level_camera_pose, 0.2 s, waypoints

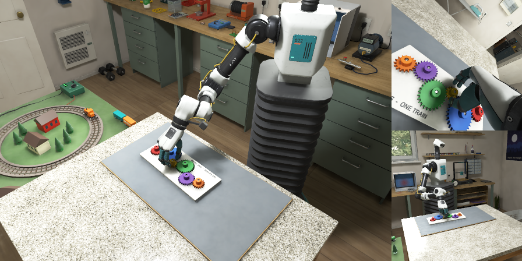R -104 813 836, 0 100 1, -70 0 -72, 33, tips 15 23 124, 24 71 125, 6 71 125, -10 40 64, -22 39 56. Base. Camera 869, -1 62 78, 100 2 0
R474703459500600501430500428033t500500500i500500500m500500500r500500500l500500500 B500500500

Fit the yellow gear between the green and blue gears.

R475694460499600501430500428033r500500501l501500501 B501500500
